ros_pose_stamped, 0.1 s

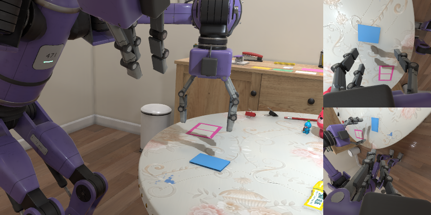R 601 -267 998, -20 60 -77, -19 -80 -57, 18. L 616 -4 838, -1 1 -100, -95 -31 0, 96. Camera 876 -670 1061, -48 83 -27, 86 51 3
right_pose: {position: {x: 0.6013, y: -0.2668, z: 0.9976}, orientation: {x: -0.940, y: 0.057, z: 0.126, w: 0.313}}
right_gripper: {position: 0.0182}
left_pose: {position: {x: 0.6155, y: -0.0040, z: 0.8377}, orientation: {x: -0.808, y: 0.589, z: 0.004, w: 0.000}}
left_gripper: {position: 0.0960}

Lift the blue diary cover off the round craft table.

right_pose: {position: {x: 0.6102, y: -0.2622, z: 1.0006}, orientation: {x: -0.923, y: 0.061, z: 0.141, w: 0.352}}
left_pose: {position: {x: 0.6290, y: -0.0256, z: 0.8207}, orientation: {x: -0.759, y: 0.651, z: -0.002, w: -0.001}}
